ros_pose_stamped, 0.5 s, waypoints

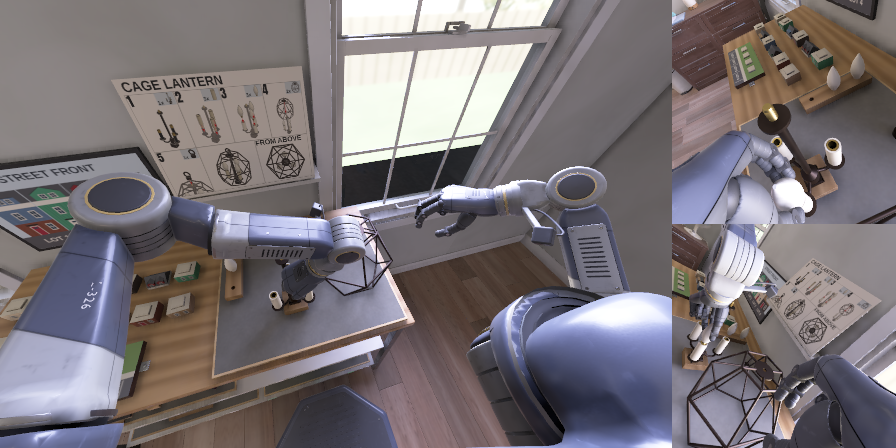R 383 -333 314, 22 27 -94, 60 72 35, 36, tips 15 21 124, 23 72 125, 6 72 125, -10 40 66, -21 39 59. L 404 -26 181, 25 -16 -96, 2 -99 17, 27, tips 16 -25 125, 24 -67 125, 6 -68 125, -11 -43 56, -22 -42 51. Base. Camera 109 -24 705, 65 -19 -74, -28 -96 0
right_pose: {position: {x: 0.3825, y: -0.3332, z: 0.3137}, orientation: {x: 0.333, y: 0.927, z: 0.165, w: 0.061}}
right_gripper: {position: 0.0356}
right_thumb: {thumb_x: 0.0155, thumb_y: 0.0215, thumb_z: 0.1241}
right_index: {index_x: 0.0235, index_y: 0.0723, index_z: 0.1254}
right_middle: {middle_x: 0.0065, middle_y: 0.0720, middle_z: 0.1250}
right_ring: {ring_x: -0.0101, ring_y: 0.0401, ring_z: 0.0662}
right_little: {little_x: -0.0211, little_y: 0.0395, little_z: 0.0594}
left_pose: {position: {x: 0.4044, y: -0.0264, z: 0.1805}, orientation: {x: 0.989, y: 0.020, z: 0.123, w: 0.084}}
left_gripper: {position: 0.0274}
left_thumb: {thumb_x: 0.0165, thumb_y: -0.0247, thumb_z: 0.1245}
left_index: {index_x: 0.0236, index_y: -0.0668, index_z: 0.1255}
left_middle: {middle_x: 0.0063, middle_y: -0.0675, middle_z: 0.1249}
left_ring: {ring_x: -0.0105, ring_y: -0.0426, ring_z: 0.0558}
left_little: {little_x: -0.0220, little_y: -0.0416, little_z: 0.0506}
base: {forward: 0.0000, left: 0.0000, turn_left: 0.000}

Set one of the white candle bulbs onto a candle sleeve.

right_pose: {position: {x: 0.3828, y: -0.3332, z: 0.3137}, orientation: {x: 0.333, y: 0.927, z: 0.165, w: 0.061}}
right_gripper: {position: 0.0354}
right_thumb: {thumb_x: 0.0156, thumb_y: 0.0211, thumb_z: 0.1241}
right_index: {index_x: 0.0244, index_y: 0.0727, index_z: 0.1253}
right_middle: {middle_x: 0.0064, middle_y: 0.0719, middle_z: 0.1249}
right_ring: {ring_x: -0.0102, ring_y: 0.0409, ring_z: 0.0655}
right_little: {little_x: -0.0215, little_y: 0.0397, little_z: 0.0589}
left_pose: {position: {x: 0.4043, y: -0.0257, z: 0.1788}, orientation: {x: 0.989, y: 0.016, z: 0.123, w: 0.082}}
left_gripper: {position: 0.0396}
left_thumb: {thumb_x: 0.0160, thumb_y: -0.0182, thumb_z: 0.1247}
left_index: {index_x: 0.0237, index_y: -0.0744, index_z: 0.1255}
left_middle: {middle_x: 0.0063, middle_y: -0.0737, middle_z: 0.1248}
left_ring: {ring_x: -0.0105, ring_y: -0.0426, ring_z: 0.0588}
left_little: {little_x: -0.0220, little_y: -0.0406, little_z: 0.0546}
base: {forward: -0.0004, left: -0.0001, turn_left: 0.000}
